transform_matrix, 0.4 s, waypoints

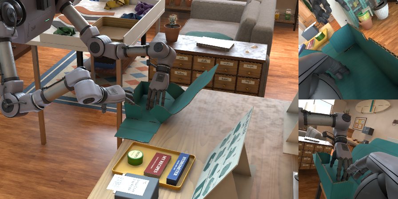R 500 -184 945, -5 51 -86, 64 68 36, 96, tips 16 -10 123, 26 105 124, 5 104 125, -16 104 122, -39 97 106. L 597 38 855, -3 -3 -100, 3 100 -3, 96, tips 15 11 122, 26 -105 124, 5 -107 125, -16 -106 121, -39 -101 104. Base. Camera 1059 -1665 1781, -24 85 -46, 96 29 2
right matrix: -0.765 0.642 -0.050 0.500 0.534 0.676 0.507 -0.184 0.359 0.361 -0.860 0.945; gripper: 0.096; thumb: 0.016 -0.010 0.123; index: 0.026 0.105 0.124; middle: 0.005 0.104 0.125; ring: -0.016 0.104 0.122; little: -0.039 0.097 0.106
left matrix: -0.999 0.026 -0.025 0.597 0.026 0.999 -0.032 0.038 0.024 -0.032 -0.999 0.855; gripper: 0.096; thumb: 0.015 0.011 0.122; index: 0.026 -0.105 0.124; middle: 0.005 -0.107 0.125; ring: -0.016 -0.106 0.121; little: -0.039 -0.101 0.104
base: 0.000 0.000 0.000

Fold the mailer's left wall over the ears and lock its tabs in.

right matrix: -0.875 0.483 -0.025 0.530 0.441 0.820 0.365 -0.167 0.197 0.309 -0.930 0.955; gripper: 0.076; thumb: 0.015 0.004 0.124; index: 0.025 0.092 0.126; middle: 0.005 0.093 0.125; ring: -0.015 0.093 0.122; little: -0.038 0.093 0.108
left matrix: -0.999 0.018 -0.037 0.593 0.019 1.000 -0.017 0.040 0.037 -0.017 -0.999 0.844; gripper: 0.087; thumb: 0.016 0.008 0.123; middle: 0.005 -0.097 0.128; ring: -0.016 -0.106 0.122; little: -0.040 -0.103 0.103
